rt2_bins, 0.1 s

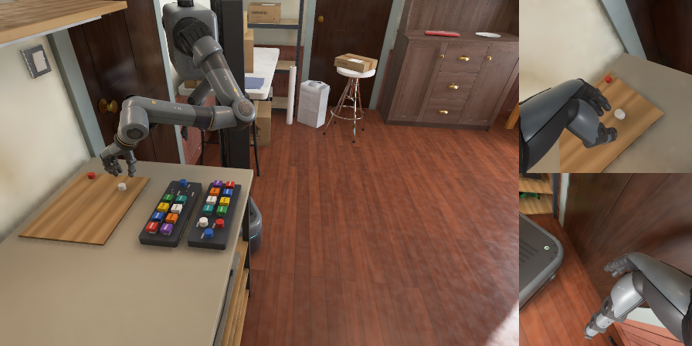R 28 -368 569, -25 1 -97, 97 0 -25, 96, tips 17 -13 122, 29 106 123, 6 107 125, -18 107 121. L 382 420 893, 0 0 -100, -78 62 0, 33, tips 17 -22 123, 26 -71 125, 6 -71 124, -13 -41 66. Base. Camera 271 1337 1468, -30 -76 -58, -93 36 1

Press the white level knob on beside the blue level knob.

0 128 128 128 128 128 128 0 128 128 128 128 128 128 128 128 128 128 128 128 132 122 120 128 127 128 167 128 128 128 128 128 128 128 128 128 128 128 128 128 128 128
